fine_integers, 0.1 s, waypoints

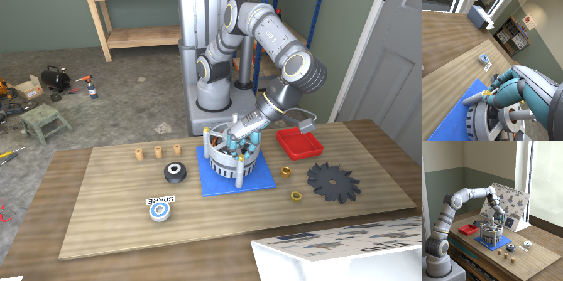R 533 -7 129, 0 0 -100, -1 -100 0, 3, tips 13 28 105, 13 51 106, 5 37 62. Base. Camera 913 -127 527, -74 10 -67, 14 99 -1
53348,-683,12913,31382,-201,-76,341,1261,2790,10456,1305,5100,10606,528,3681,6204,0,0,0

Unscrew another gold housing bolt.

53347,-718,12905,29616,10661,-75,0,1376,3959,10042,1495,3783,10078,528,3681,5904,40,-23,-2
